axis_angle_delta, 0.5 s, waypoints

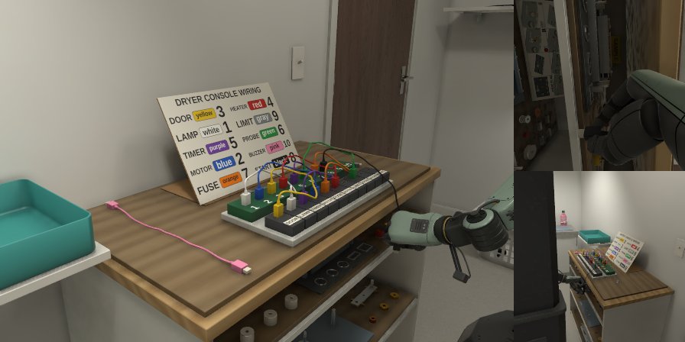R 468 -388 735, -64 -43 -64, 40 -89 20, 1, tips 18 41 148, 21 72 150, 8 52 85, -13 48 75. Base. Camera 1457 -33 1267, -72 -61 -32, -65 76 0

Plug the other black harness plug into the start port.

position: 0.0 0.0 0.0; gripper: 0.0; thumb: 0.6 3.3 -1.4; index: 0.6 -3.2 -1.5; middle: 0.0 0.0 -0.7; ring: 0.0 0.1 -0.5
base: 0.0 0.0 0.0
